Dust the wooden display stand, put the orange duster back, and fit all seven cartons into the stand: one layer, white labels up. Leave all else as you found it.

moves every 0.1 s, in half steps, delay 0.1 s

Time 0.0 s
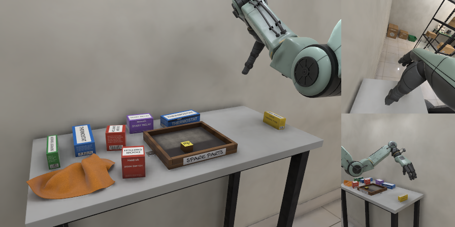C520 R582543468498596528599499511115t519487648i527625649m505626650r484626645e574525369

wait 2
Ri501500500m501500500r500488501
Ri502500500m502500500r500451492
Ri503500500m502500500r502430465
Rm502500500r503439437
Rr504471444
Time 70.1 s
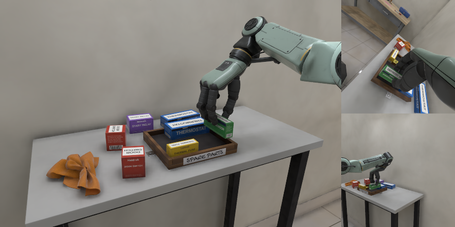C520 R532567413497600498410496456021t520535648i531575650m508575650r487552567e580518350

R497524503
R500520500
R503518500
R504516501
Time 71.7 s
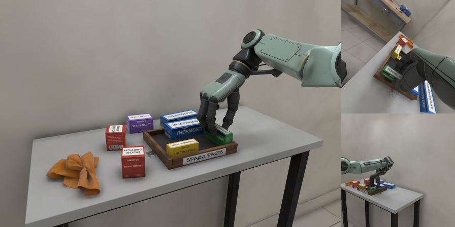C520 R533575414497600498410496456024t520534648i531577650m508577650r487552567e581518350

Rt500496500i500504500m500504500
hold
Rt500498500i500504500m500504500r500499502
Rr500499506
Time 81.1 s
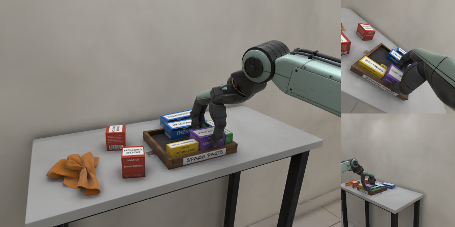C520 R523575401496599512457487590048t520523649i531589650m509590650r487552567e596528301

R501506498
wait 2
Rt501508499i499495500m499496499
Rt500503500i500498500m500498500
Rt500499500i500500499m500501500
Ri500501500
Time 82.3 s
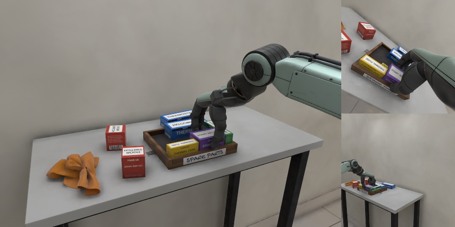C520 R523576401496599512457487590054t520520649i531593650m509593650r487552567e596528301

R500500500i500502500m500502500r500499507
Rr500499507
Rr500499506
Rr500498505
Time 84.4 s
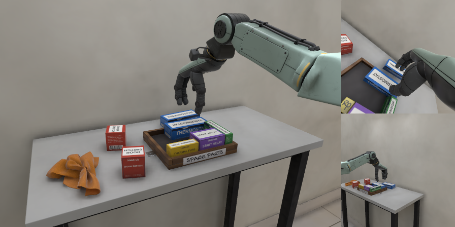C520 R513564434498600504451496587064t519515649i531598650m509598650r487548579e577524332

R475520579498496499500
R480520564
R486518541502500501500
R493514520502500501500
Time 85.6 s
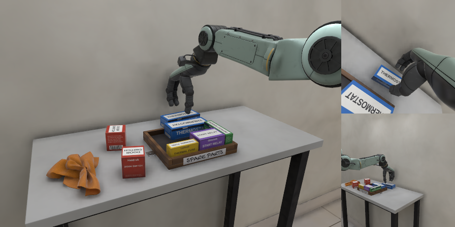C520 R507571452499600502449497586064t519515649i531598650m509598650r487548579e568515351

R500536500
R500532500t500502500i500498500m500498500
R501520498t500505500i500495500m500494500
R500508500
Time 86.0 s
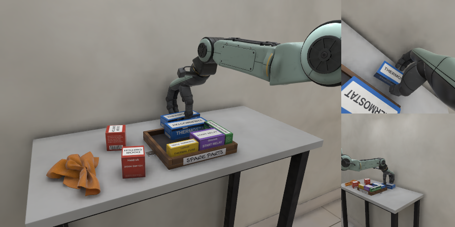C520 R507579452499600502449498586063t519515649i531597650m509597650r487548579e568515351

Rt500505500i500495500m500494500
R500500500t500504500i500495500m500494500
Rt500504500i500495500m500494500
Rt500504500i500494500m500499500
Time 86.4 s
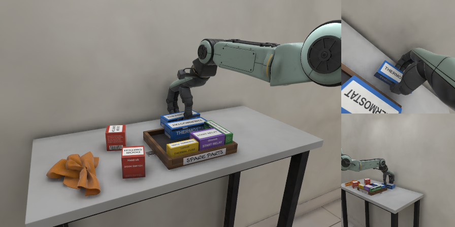C520 R507580452499600502449497586051t519520649i531591650m509590650r487548579e568515351

R500500500500498500500t501500500i499499500m500498499
R500498500t500505499i499498499m499497498r500500499
R500494500500494500500t501509499i499496499m499494498r500500497
R500484500500486500500t500513498i500495499r500500496
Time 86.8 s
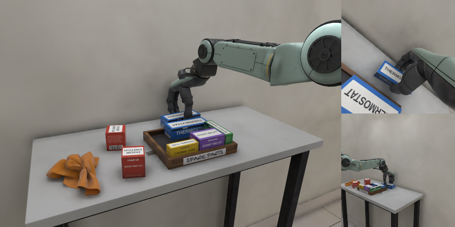C520 R507579452499600502447498585049t520520649i531589650m508589650r487548579e568515352

R500472500500478500500
R500464500500470500500i500494499m500494499r500500496
R500458500500466500500
R500458497499464502500r500500497
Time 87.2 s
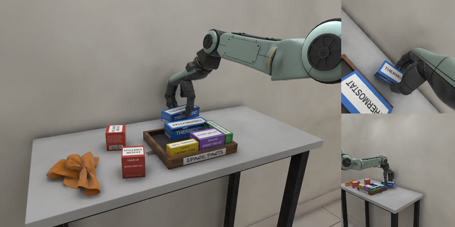C520 R507573452499600502432497573048t519522648i531589650m508588650r487548574e569514353

R498460490497464500500r500501497
R494462479498466499500
R490464468500466500500r500501497
R488468458499464502500
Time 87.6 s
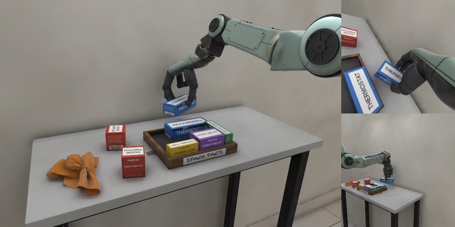C520 R506564448498600502415497552048t519522648i531588650m508588650r487549571e570512357

R486470454497464500500r500501498
R484478450498464499500
R484486447498464499500r500502499
R484494445497464500500
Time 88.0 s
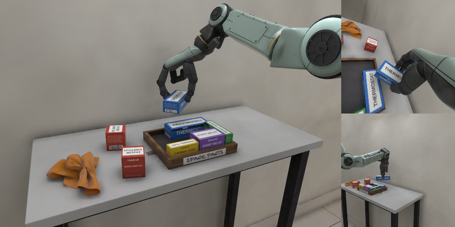C520 R503559438498600502404498527048t519522648i531588650m508588650r487550569e570513356

R484498445497466500500
R484502445497466500500
R482502443497464500500
R482502443498464499500
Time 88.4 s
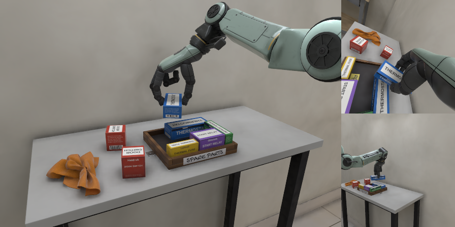C520 R499558426497600501400497500048t519522648i531588650m508588650r487552568e569514354

R483502446498466499500
R484506447497466500500
R484510447497466500500
R486512454500468500500
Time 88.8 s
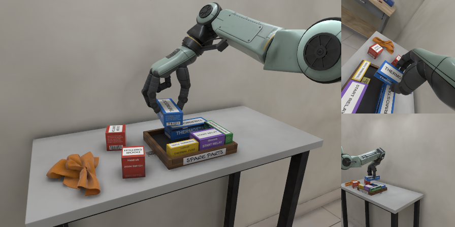C520 R496559414498600500404497473048t519522648i531588650m508588650r487552568e567514353

R488514464500474500500
R495518478498486499500
R498520490497494500500
R498518496
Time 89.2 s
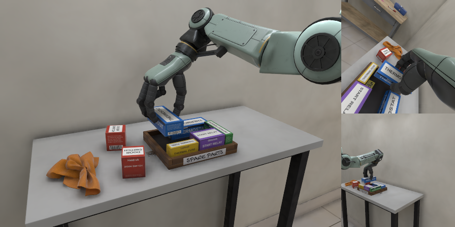C520 R494563407498600499409498458048t519522648i531588650m508588650r487552568e565514352

R500512500
R500506500
hold
hold
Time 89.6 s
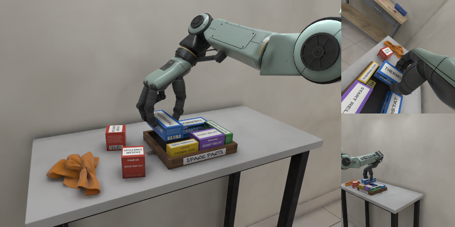C520 R494566407498600498410497457048t519522648i531588650m508588650r487552568e565514352

R501502498503498500500
R503504497
R503506497
R501510498
R501514498
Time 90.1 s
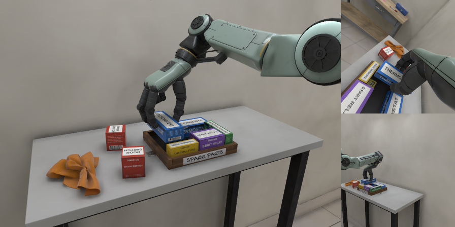C520 R494567406498600500410498456048t519522648i531588650m508588650r487552568e565514351

R504516498500500503500
R504516498499500507500
R506516500498500506500
R506512500
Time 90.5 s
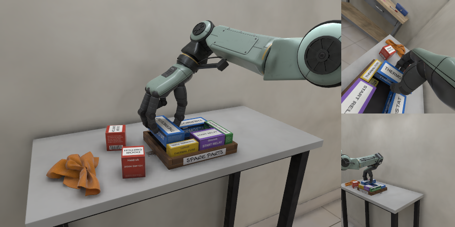C520 R494570406495600499410495456048t519522648i531588650m508588650r487552568e566515350

R503510500499500502500
R502506501
R503502503
R504502501501500498500
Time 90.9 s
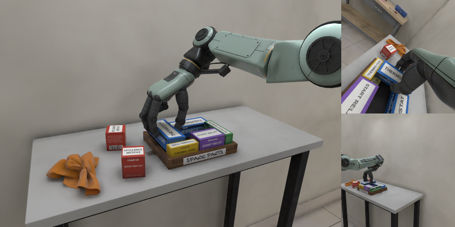C520 R495573406494600498410493456048t519522648i531588650m508588650r487552568e567515351

R503502500503500497500
R498506499502500494500
R498508499502500494500
R496508499
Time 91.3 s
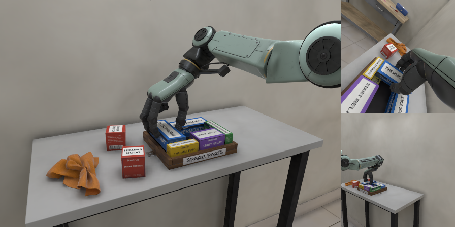C520 R495574406496600499410496456047t519522648i531589650m508588650r487552568e566515350

R496508499501500498500
R496508499
R496508499
R497506500
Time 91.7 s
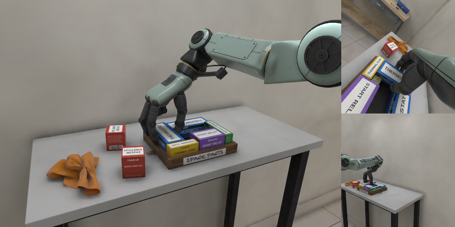C520 R495576406498600500410498456047t519522648i531589650m508588650r487552568e565515350

R500504500
hold
R500500500
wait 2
Rt500506500i499497500m500497500
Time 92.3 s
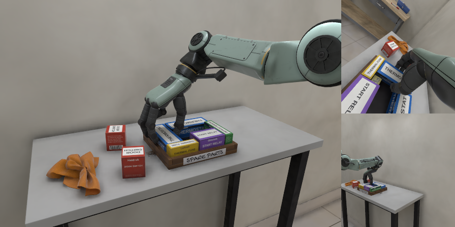C520 R494577406498600500410498456049t519521649i531589650m508589651r487552568e565515350

R500502500t500501500i500501500m500500501
Rt500499500m500501500
hold
Rt500499500i500501500m500501499
Rt500499500i500501500m500501500
Rt500495500i500505500m500506500r500500501
Ri500505500r500498505
Rt500497500r500499506
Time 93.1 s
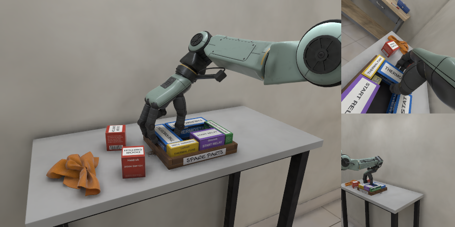C520 R494577406498600500410498456054t519518649i531591650m508591650r487552568e565515350

Rt501500500r500499506
Rr500499506
Rr500498505
Rt500501500r500499504
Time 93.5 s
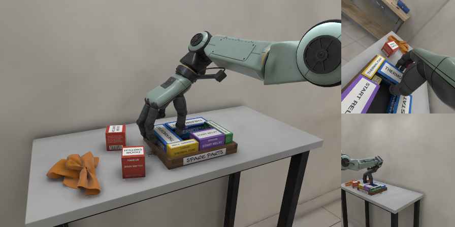C520 R494577406498600500410498456060t520516649i531595650m508596650r487550576e565515350

hold
hold
R500496500
R498488499500502500500
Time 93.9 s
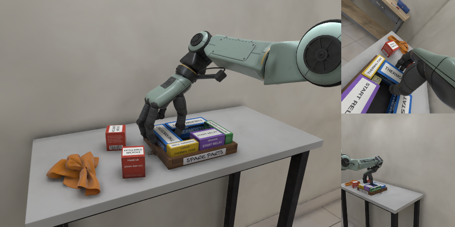C520 R494577406498600500410498456060t520517649i531595650m508596650r487549579e565515350

R498474499500506500500
R498462493500510500500t500498500i500502500m500501500
R490458478498514499500t500497500i500503500m500503500
R477462462498516499500
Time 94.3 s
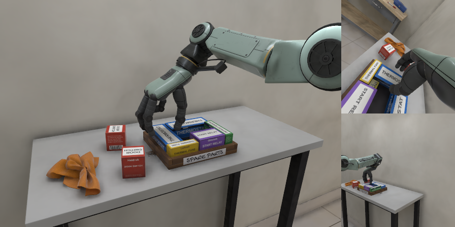C520 R494570405498600500408498462061t520516649i531596650m508596650r487549579e566516349

R466472445500516500500
R456486429499516502500
R454492422499518502500
R454492424499518502500
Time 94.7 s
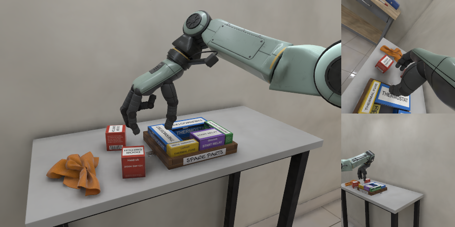C520 R485565391498600500403498474065t519514649i531598650m508599650r487549579e567520339

R459492434499514502500
R467494446499510502500
R482502466499508502500
R492506485
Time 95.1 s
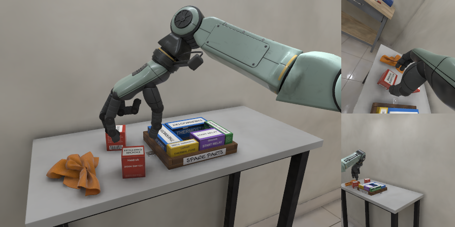C520 R477563378498600500401498484065t520514649i531598650m508599650r487549579e568523330

R497506495
hold
hold
hold
R502506501
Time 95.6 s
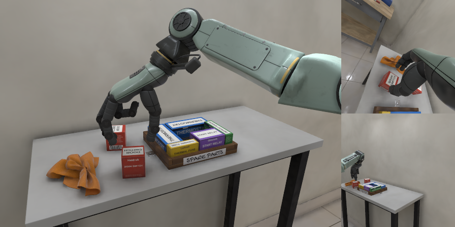C520 R476564376497600500401497485065t520514649i531598650m508599650r487549579e569523328

R502512501
R500524500
R500536500
R500538500
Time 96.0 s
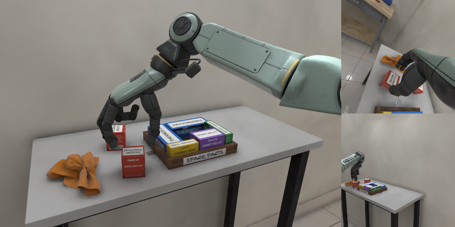C520 R476567377497600500401497486065t520514649i531598650m508599650r487549579e569523328

R500530500t500503500i500498500m500498500
R500520500t500506500i500495500m500495500
R500510500m500495500
Rt500505500i500495500m500495500
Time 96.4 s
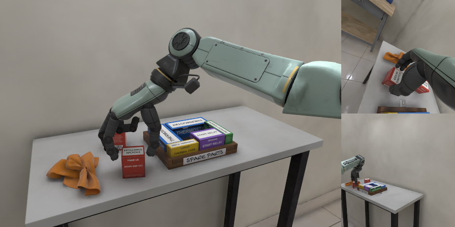C520 R476574377497600500401497485061t520516649i531596650m508597650r487549579e570524328

Rt500504500i500495500m500494500
Ri500495500m500494500
Rt500504500i500495500m500494500
Rt500501500i499500500m500499499
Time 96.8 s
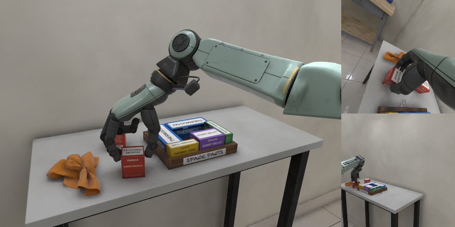C520 R476575377497600500401497485050t520521649i531590650m508590650r487549579e570524327

R500496500t500506499i499499500m500498499r500500498
R500490500500498500500t501511498i499497499m500496498r500500496
R503474503500494500500t501512498i500495499
R511458509498490499500t500512498i500494499m500493498r500500496
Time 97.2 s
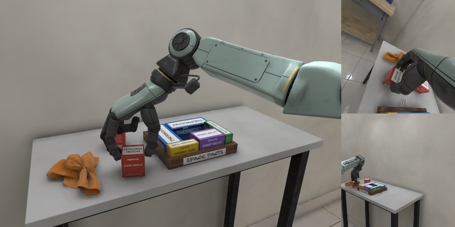C520 R476574377497600500401497485049t520522649i530590650m508590650r487549578e570524328

R523448525500488500500r500500497
R539448541500488500500r500500497
R551456554498486499500r500501497
R559466563500486497500
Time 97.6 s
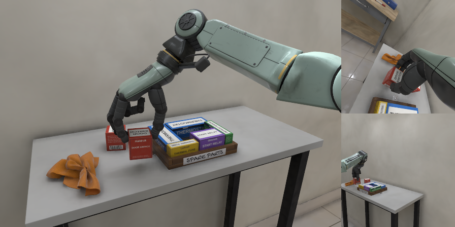C520 R482563382497600500403497477048t520522648i531589650m508589650r487549573e569522332

R565478568500486497500r500501497
R567484570498486499500
R565486568498486499500m499494499r500501497
R564484564501486498500
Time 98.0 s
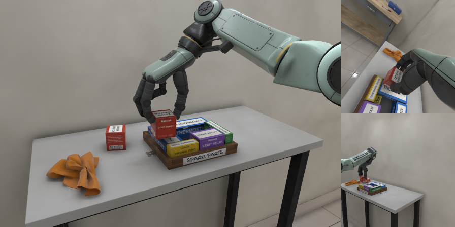C520 R495557396497600499406497466048t520522648i531589650m508589650r487550570e569520341

R554490554501488498500
R540498542500492497500
R523506525500496497500
R508514509
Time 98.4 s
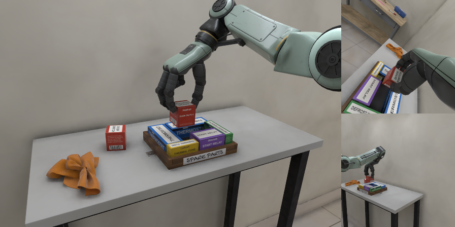C520 R507555408497600499409497458048t519522648i531589650m508589650r487551568e571516351

R502516501
R500510500
R500504500
R500502500
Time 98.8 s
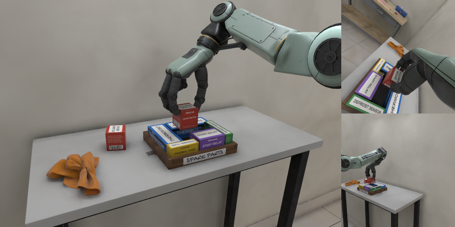C520 R509558410498600499410498457048t519522648i531589650m508589650r487551568e571516351

hold
hold
hold
R501502498500498500500
R501504498
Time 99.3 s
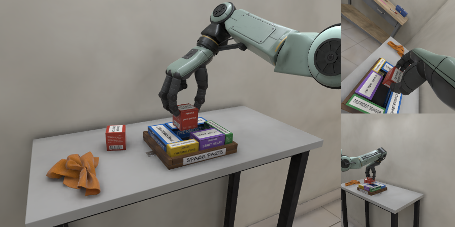C520 R509559410498600499410498457048t519522648i531589650m508589650r487551568e571516351

R502510501497500500500
R501516498
R503516497
R501514496
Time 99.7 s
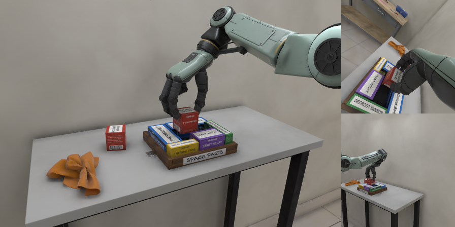C520 R509561409498600498410497457048t519522648i531589650m508589650r487551568e571516351

R498512499
R497514500
R496514502
R496514502
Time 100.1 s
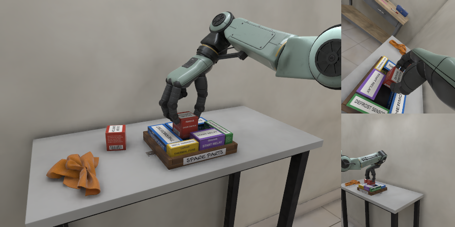C520 R509565409498600498410497457048t519522648i531589650m508589650r487551568e571516351

R497516500
R498520499
R498522499
R500522497
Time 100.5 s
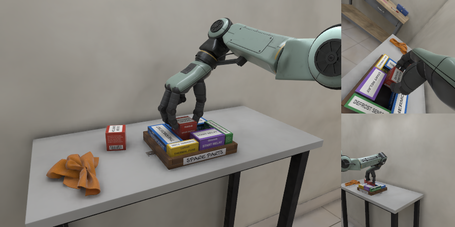C520 R508569409498600498410497457048t519522648i531589650m508589650r487551568e571516351

R500516497
R500508500
R500502500
hold
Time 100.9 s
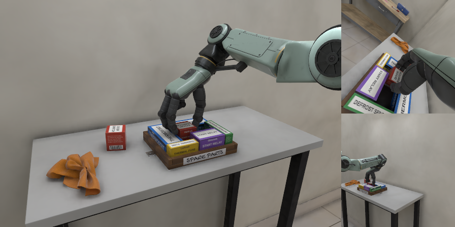C520 R508572409498600498410497457048t519522648i531589650m508589650r487551568e571516350

hold
Rt500506500i500497500m500497500
Rt499500500i500499500m500499500
Rt500499500i500501500m500501500
hold
Rt501500500i500502500m500501500
Rt500499500m500502500
Rt500496500i500504500m500504500
hold
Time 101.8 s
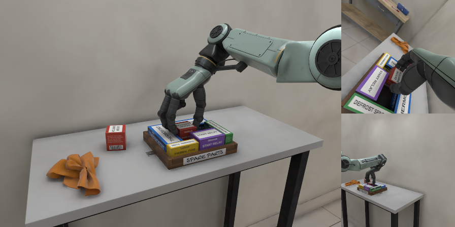C520 R508572409498600498410497457052t519520649i531591650m508591650r487551568e571516350

Rm500503500r500499503
Rr500499506
Ri500501500r500499506
Rr500499507
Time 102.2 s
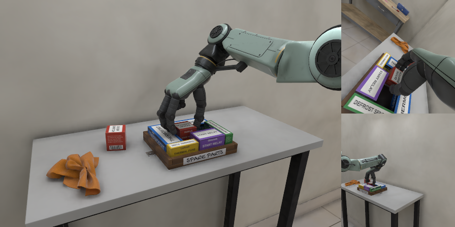C520 R508572409498600498410497457059t519517649i531595650m508595650r487550571e571516350

Rr500499506
hold
hold
R500496500r500500501
